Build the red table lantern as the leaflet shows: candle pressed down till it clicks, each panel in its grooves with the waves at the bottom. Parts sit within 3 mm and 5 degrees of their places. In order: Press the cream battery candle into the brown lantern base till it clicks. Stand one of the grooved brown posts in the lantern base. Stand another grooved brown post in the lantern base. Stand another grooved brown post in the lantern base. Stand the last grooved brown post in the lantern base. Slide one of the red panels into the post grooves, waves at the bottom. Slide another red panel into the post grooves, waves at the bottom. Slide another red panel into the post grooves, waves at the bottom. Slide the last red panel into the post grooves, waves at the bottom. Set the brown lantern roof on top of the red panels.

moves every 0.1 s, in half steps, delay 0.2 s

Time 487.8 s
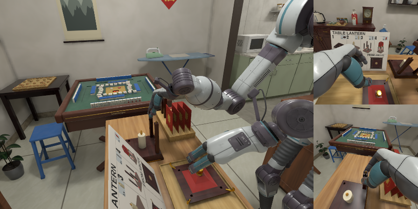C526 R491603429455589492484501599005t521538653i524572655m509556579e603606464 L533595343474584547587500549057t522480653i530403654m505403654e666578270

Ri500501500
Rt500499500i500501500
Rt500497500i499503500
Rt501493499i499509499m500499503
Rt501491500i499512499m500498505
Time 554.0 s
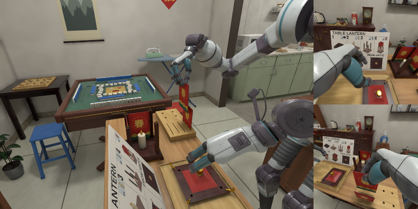C526 R533568450514586450404500473000t521548653i534568655m509568655e628578548 L533595343474584547587500549057t522480653i530403654m505403654e666578270

R500466500499500498500
R500486500
R500496500
hold
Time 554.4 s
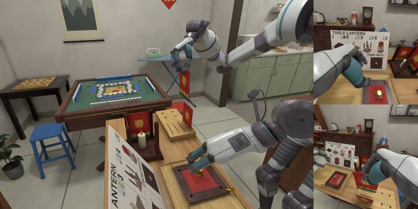C526 R533554450514586451404500473000t521548653i534568655m509568655e620572550 L533595343474584547587500549057t522480653i530403654m505403654e666578270

hold
R478498481
R454498459498502501500
R437498443500504503500
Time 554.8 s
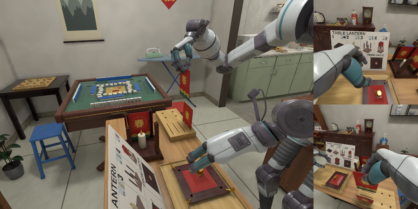C526 R533554450514586450404500473000t521548653i534568655m509568655e620572550 L533595343474584547587500549057t522480653i530403654m505403654e666578270

R429500433498504504500e427514440
R427498430e426518428
R427498430498502504500t500508497i499496498m500496498
R425496431498504504500
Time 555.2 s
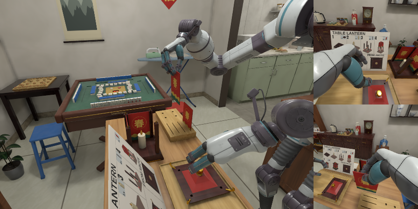C526 R519554437512585449403499475000t521548653i534568655m509568655e606572541 L533596343474584547587500549057t522480653i530403654m505403654e666578270

R427500430498504504500
R431498432498504504500
R438498441498504504500
R457504460
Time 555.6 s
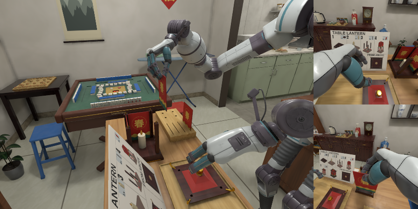C526 R503553422510585448403497476000t521548653i534568654m509568655e591574525 L533595343474584547587500549057t522480653i530403654m505403654e666578270

R477510480
R491508492
R496504498
R499504498500502503500
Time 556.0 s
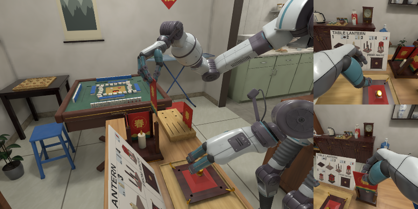C526 R494554414509585448403496477000t521548653i534568654m509568655e584574515 L533595343474584547587500549057t522480653i530403654m505403654e666578270

hold
R500504500
hold
hold
